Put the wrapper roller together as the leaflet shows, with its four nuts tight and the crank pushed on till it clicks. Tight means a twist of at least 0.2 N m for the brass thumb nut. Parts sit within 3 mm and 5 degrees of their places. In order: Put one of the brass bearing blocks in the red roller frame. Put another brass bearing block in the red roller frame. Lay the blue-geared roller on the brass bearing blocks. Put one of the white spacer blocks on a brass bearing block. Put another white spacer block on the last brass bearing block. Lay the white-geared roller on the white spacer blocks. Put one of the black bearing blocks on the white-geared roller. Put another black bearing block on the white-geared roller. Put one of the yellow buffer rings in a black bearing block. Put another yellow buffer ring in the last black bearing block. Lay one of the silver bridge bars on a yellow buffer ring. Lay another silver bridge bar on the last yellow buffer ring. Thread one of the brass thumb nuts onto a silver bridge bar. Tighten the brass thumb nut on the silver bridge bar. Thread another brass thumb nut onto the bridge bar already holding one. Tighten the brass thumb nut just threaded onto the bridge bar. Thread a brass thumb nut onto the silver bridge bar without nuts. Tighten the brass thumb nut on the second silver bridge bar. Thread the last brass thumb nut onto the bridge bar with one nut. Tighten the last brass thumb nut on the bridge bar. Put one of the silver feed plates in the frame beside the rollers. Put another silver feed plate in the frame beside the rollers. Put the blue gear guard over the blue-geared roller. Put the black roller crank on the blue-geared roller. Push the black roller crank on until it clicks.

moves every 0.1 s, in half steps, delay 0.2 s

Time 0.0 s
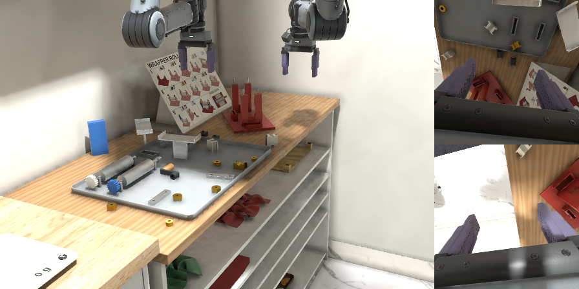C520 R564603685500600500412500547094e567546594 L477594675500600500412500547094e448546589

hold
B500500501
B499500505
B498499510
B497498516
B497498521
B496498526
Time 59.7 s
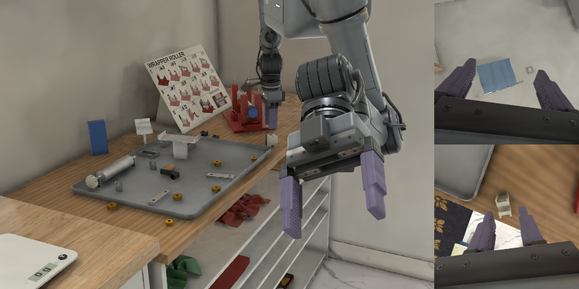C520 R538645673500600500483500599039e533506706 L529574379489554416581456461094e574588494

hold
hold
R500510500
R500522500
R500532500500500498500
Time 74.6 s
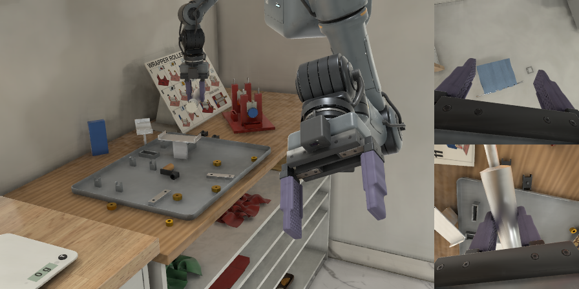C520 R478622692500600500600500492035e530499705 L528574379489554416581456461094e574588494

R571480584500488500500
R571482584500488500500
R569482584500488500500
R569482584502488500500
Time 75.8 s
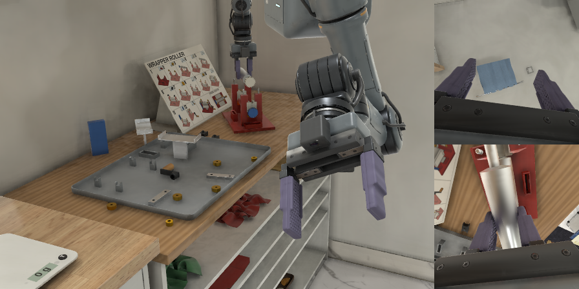C520 R519619740500600499598500518035e539486703 L529574379489554416581456461094e574588494

R500514500
hold
hold
hold
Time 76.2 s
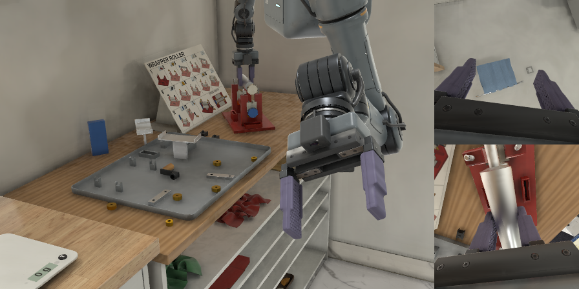C520 R520624741500600500598500518035e538489704 L528574379489554416581456461094e574588494

R500496502498500500500
R500500502
R500510500
R502524500500498500500
R500538502
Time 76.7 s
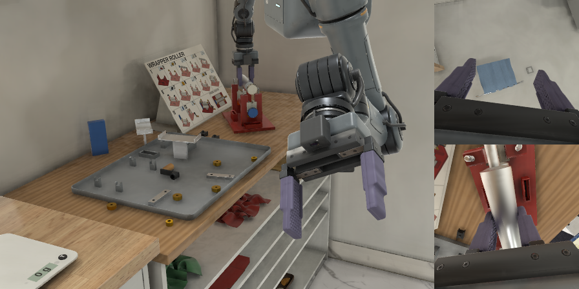C520 R520625741500600499598500518035e537490704 L529574379489554416581456461094e574588494

R500542500
R500534500
R502524502
R500516502
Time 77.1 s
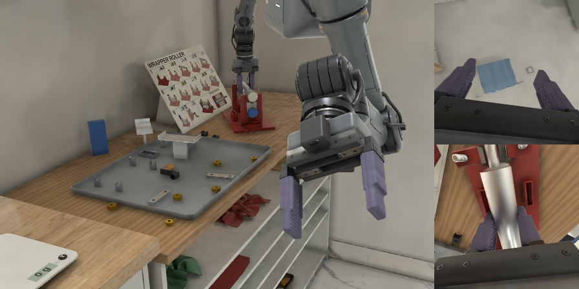C520 R520635741500600499598500519035e534498705 L528574379489554416581456461094e574588494

R500508500
hold
hold
R500496502
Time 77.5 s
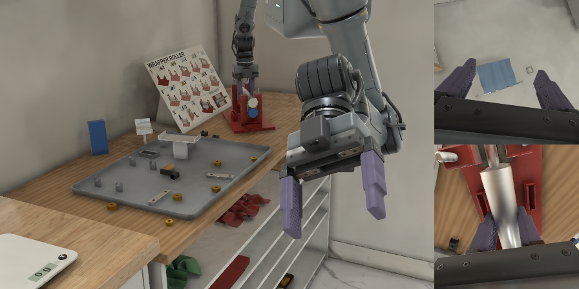C520 R520637741500600499598500519035e532500705 L529574379489554416581456461094e574588494

hold
hold
R500500500500500500515
R500500500500500500510
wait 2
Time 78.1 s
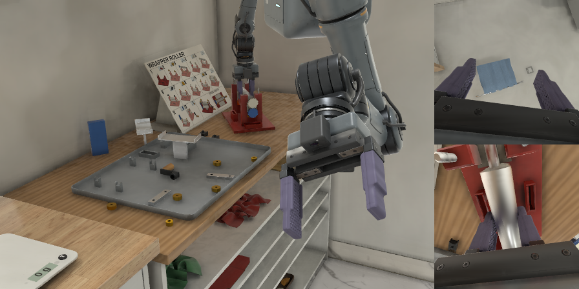C520 R520638741500600500598500519035e532500705 L528574379489554416581456461094e574588494

R500498500498500500500
R500500500
hold
hold
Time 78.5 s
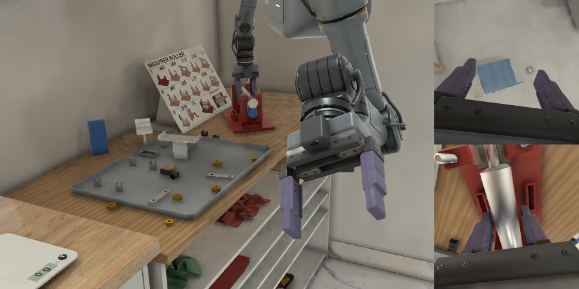C520 R520637741500600499598500519045e532500705 L528574379489554416581456461094e574588494

R500488500
R500472500
R498454500e527462495
R491444494500504500500e530452492
R477448481500510500500
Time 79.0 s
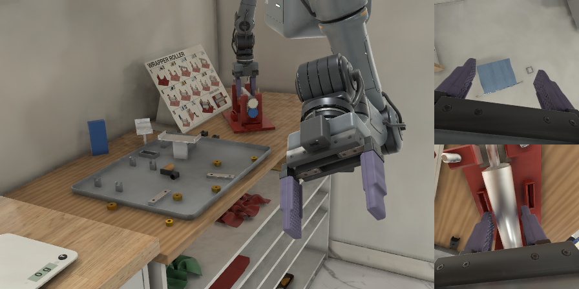C520 R520631741500600499598500519045e536495705 L528574379489554416581456461094e574588494

R462460468500514500500
R445470452500520500500
R434478442500526500494
R432500443500528500500
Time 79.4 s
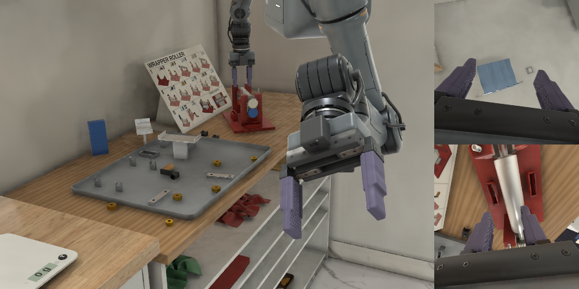C520 R513622736500600500599500510045e539488703 L528574379489554416581456461094e574588494

R436526446498526500500
R438552446498524500500
R441568449500522500500
R443576449500522500500
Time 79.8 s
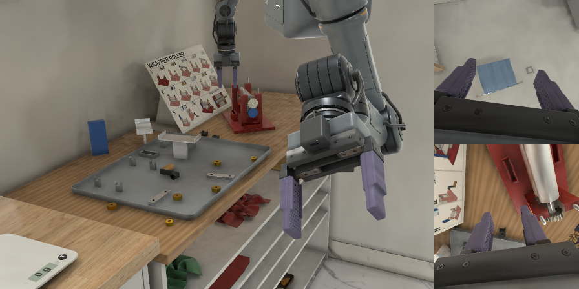C520 R499625723500600499599500490039e535494705 L529574379489554416581456461094e574588494

R445574452500522500500
R450568457502520500500
R457558463502518500500
R469542473500512500500
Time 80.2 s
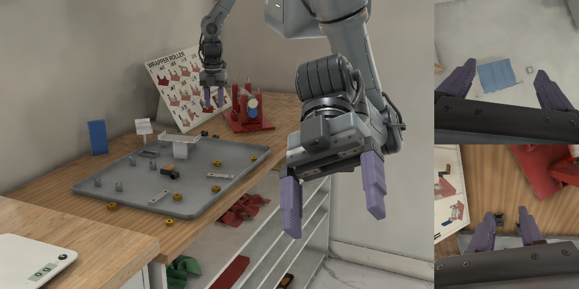C520 R485643711500600500596500471039e525510705 L528574379489554416581456461094e574588494

R481526484500506500500
R491510494
hold
R500500500
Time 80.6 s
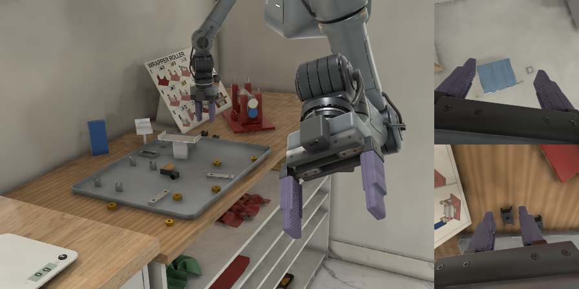C520 R480649707500600500594500465039e520516704 L528574379489554416581456461094e574588494

hold
R500502500
R500508500500502500500
R500518500
R502532500
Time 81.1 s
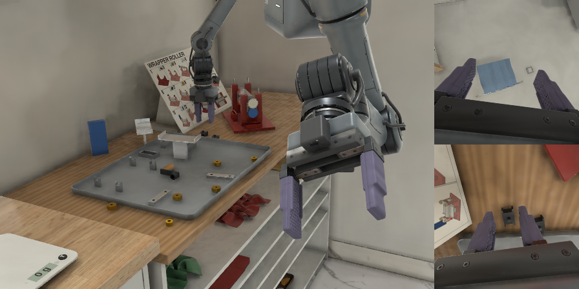C520 R480651707500600500594500465039e520517704 L528574379489554416581456461094e574588494

R502538500
R500534500
R500524502
hold
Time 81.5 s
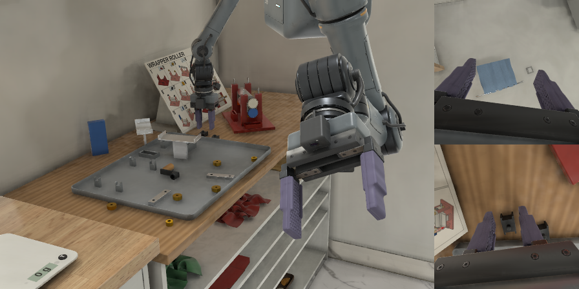C520 R480658707500600500594500465039e517523703 L529574379489554416581456461094e574588494

R500502500
R500500500500500500461
hold
hold
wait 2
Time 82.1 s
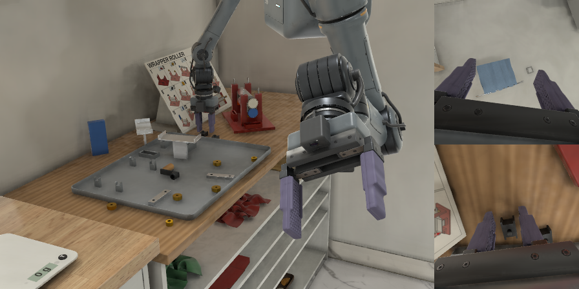C520 R480659707500600500593500465039e517524702 L528574379489554416581456461094e574588494

hold
hold
hold
hold
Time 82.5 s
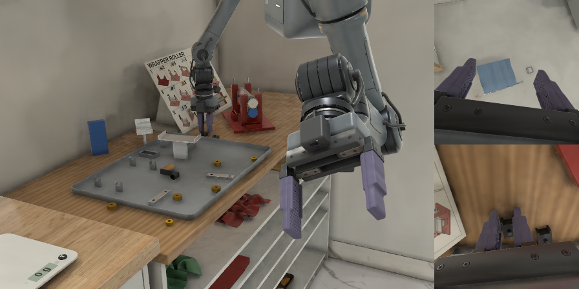C520 R480659707500600500593500465023e517524702 L528574379489554416581456461094e574588494

hold
R500488500500502500500
R503476505500504500500
R514466521500510500500
R527458536500518500500
R539450551500526500500
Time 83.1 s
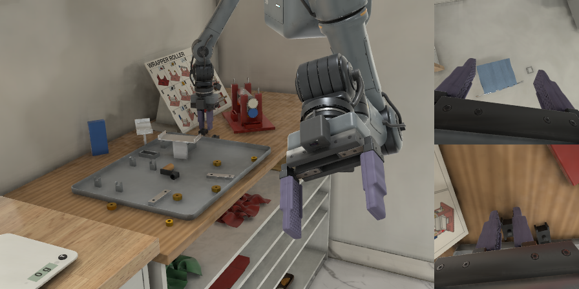C520 R481654709500600500592500461023e519520703 L528574379489554416581456461094e574588494

R545444560500532500500
R548442565500534500500
R549440567498534500500
R551440568498534500500
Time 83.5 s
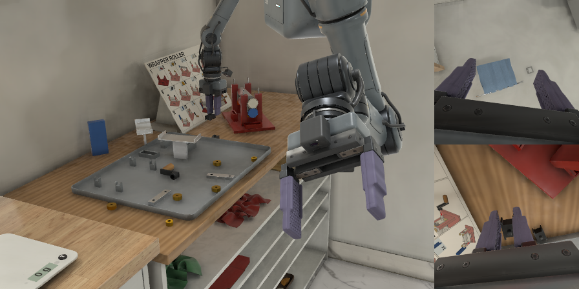C520 R492641724500600500579500438023e526508705 L528574379489554416581456461094e574588494

R551440568500534500500e537456499
R550440565500536500500
R550442565500536500500
R549442567500534498500
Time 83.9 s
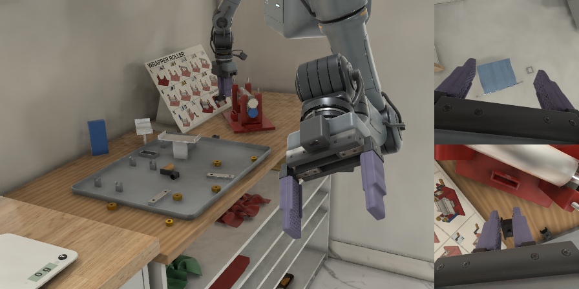C520 R502629737500600500562500421023e534497705 L529574379489554416581456461094e574588494

R547444567500534500500
R546456563500532500500
R545470558500530500500
R542486556500530500500
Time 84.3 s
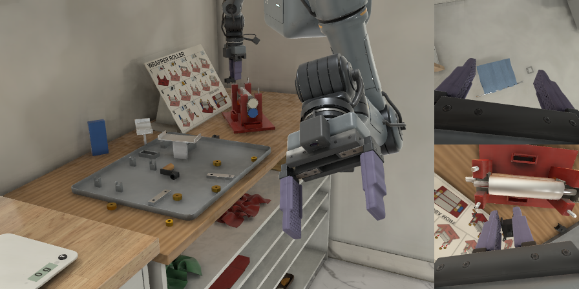C520 R513617751500600500539500408023e539491704 L528574379489554416581456461094e574588494

R539504551500526500500
R527524536500518500500
R516538522500512500500
R506536509
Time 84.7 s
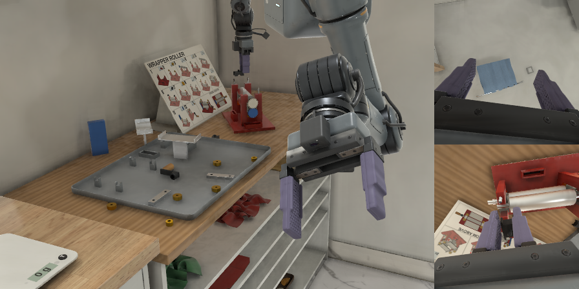C520 R521617762500600499521499402023e538496705 L528574379489554416581456461094e574588494

R502528502
R500516500
hold
hold
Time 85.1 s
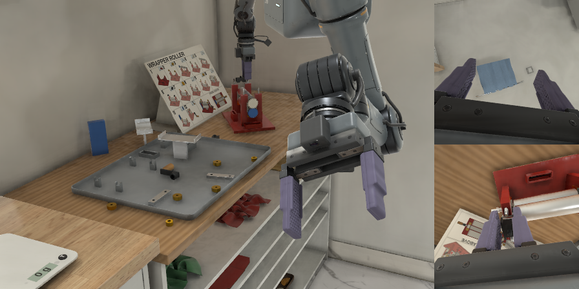C520 R522624763500600499519499402023e535502706 L528574379489554416581456461094e574588494

hold
R502504500
R504512501502500500500
R502520500
R500528498
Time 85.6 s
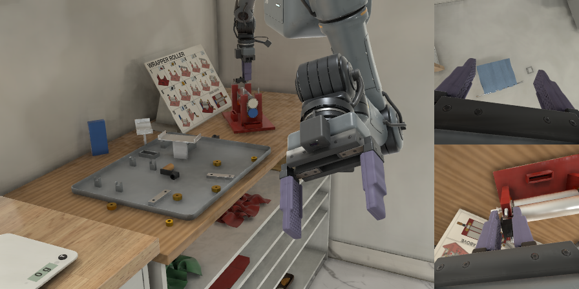C520 R522624763500600500518500402023e535502706 L528574379489554416581456461094e574588494

R500528500
R500522500
hold
hold
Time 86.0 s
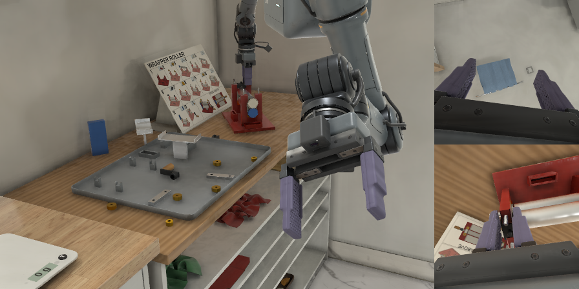C520 R522630763499600500519500402023e532506706 L528574379489554416581456461094e574588494

hold
R500500500500500500515
R500500500500500500510
hold
hold
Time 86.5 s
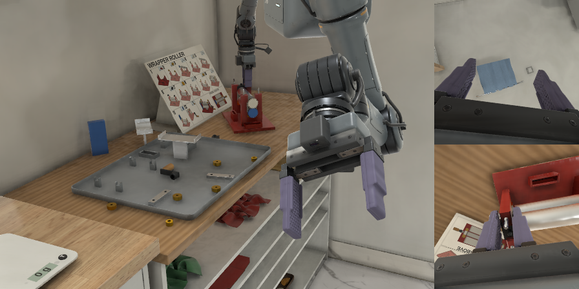C520 R522631763499600500519500402024e532507706 L528574379489554416581456461094e574588494

hold
hold
hold
hold
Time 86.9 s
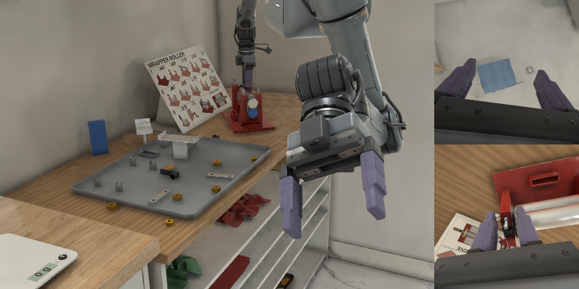C520 R522631763499600500519500402033e532507706 L528574379489554416581456461094e574588494

R500490500
R500476500
R502456500
R499444496500498500500
R493452484500492500500
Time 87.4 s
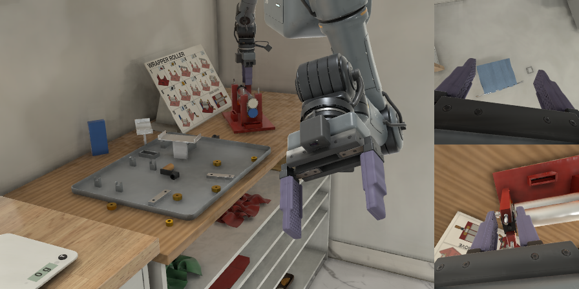C520 R522624763499600501519501402033e535502706 L528574379489554416581456461094e574588494

R484468468498486500500
R476486450498476500500
R470496437500470500507
R468500428500466500500
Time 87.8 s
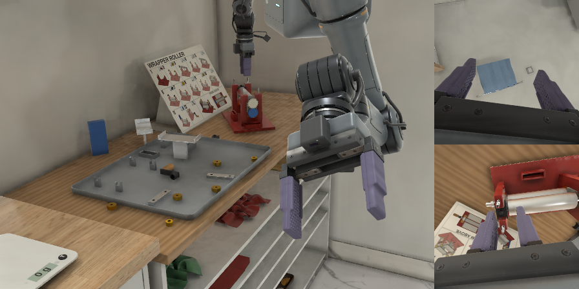C520 R518618755499600500533501405033e539493704 L528574379489554416581456461094e574588494

R464500425498464500500e511478494
R464500425498466500500
R464500425500466500500
R466500426500464500500
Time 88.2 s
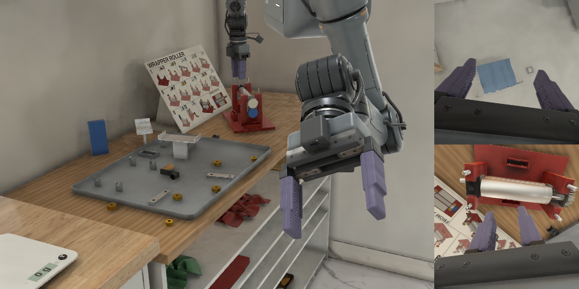C520 R511617738500600500556500417040e542488703 L529574379489554416581456461094e574588494

R466502428498466500500
R469504432498470500500
R473510441500472500500
R476526448500476500500
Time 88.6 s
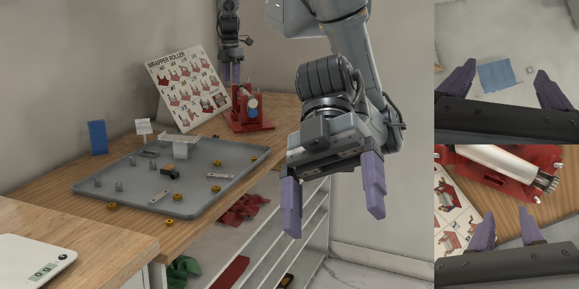C520 R504618724500600500574500432040e541485703 L528574379489554416581456461094e574588494

R478544450500478500500
R476560448500476500500
R473572441500472500500
R470576439500470500500
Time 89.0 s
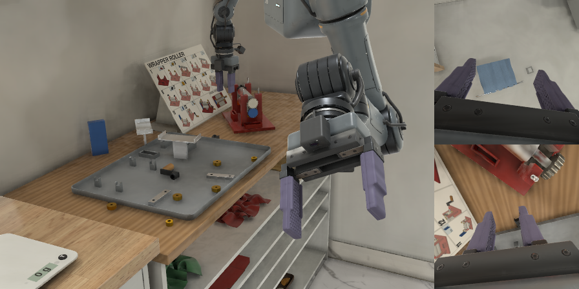C520 R498629711500600500587500450040e535492704 L529574379489554416581456461094e574588494

R472574439500472500500
R476566446500476500500
R479556453500478500500
R484538468500484500500
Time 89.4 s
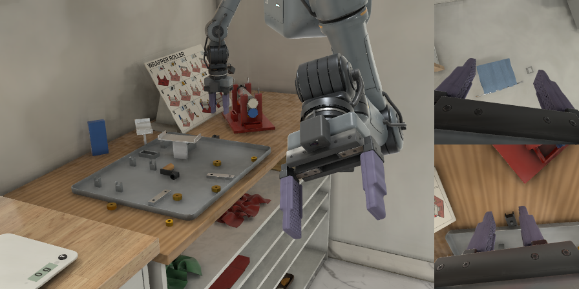C520 R492645698500600500595500469040e527507705 L529574379489554416581456461094e574588494

R491522482500490500500
R497510493
hold
R500500500
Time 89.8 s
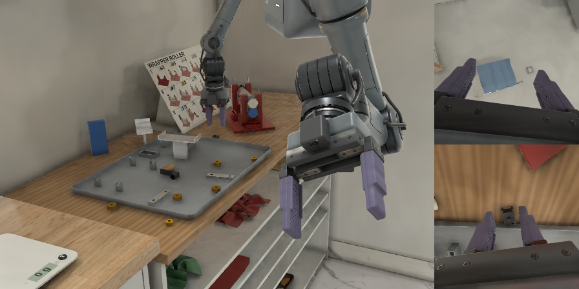C520 R490649694500600500597500475040e523513705 L529574379489554416581456461094e574588494

hold
R500500500
R500508502
R500520502
R502532500
R500538498
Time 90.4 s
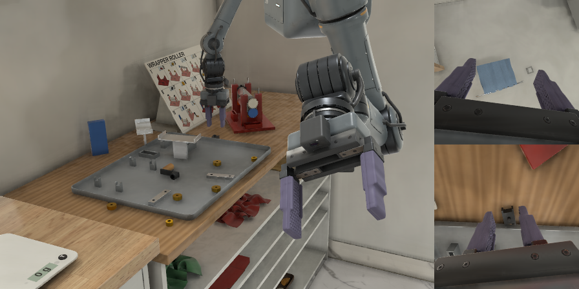C520 R490651695500600500597500475040e523514705 L528574379489554416581456461094e574588494

R500532500502500500500
R500522500
R500512500
hold
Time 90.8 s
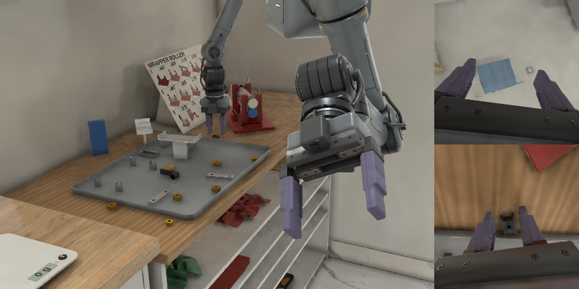C520 R490658695500600500597500475040e520520703 L528574379489554416581456461094e574588494

hold
R500498502500500500461
hold
R500500500
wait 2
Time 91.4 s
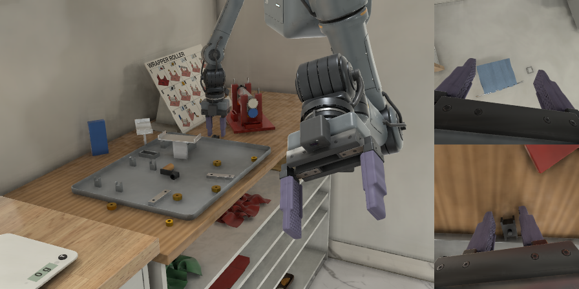C520 R490659695500600500597500475040e520520703 L528574379489554416581456461094e574588494

hold
hold
hold
hold
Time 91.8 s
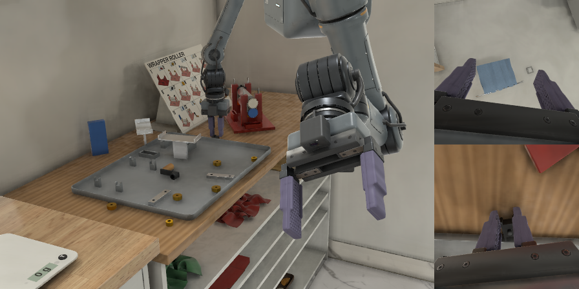C520 R490659695500600500597500475023e520520703 L528574379489554416581456461094e574588494

hold
R500488500
R500472500
R502454502500502500500
R505440505500504500500
R516436511500514500500
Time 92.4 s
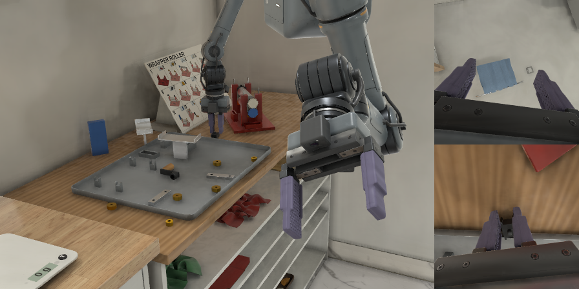C520 R491651695500600501597500474023e522515704 L528574379489554416581456461094e574588494

R529436520498524500500
R538438526498530500500
R541440529500534500500e541438498
R543442529500536500500
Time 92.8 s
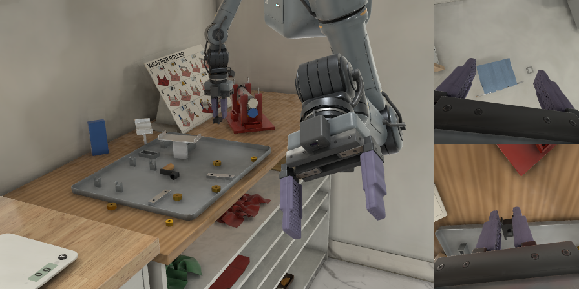C520 R498637700500600500590500456023e529501705 L528574379489554416581456461094e574588494

R545442528498538500500
R545442530498536500500
R543444529500536500500
R543448529500536500500
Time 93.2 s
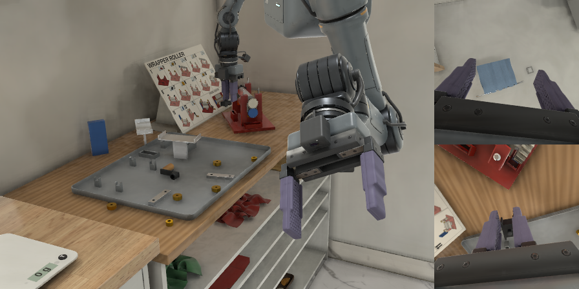C520 R506625706500600500576500435023e538488703 L528574379489554416581456461094e574588494

R545454530500536500500
R545468530500536500500
R543484529500536500500
R543494531500536500500
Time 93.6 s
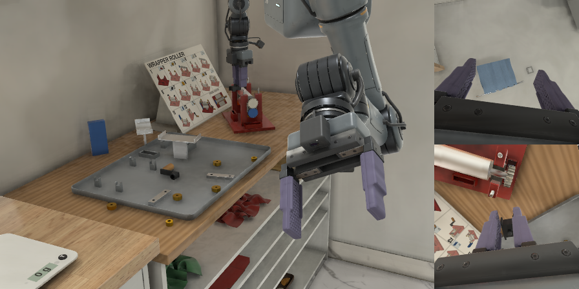C520 R516616712500600500555500416023e546477700 L528574379489554416581456461094e574588494

R543498529500534500500
R541502529500534500500
R539508526500532498500
R529522518500522500500e507520506
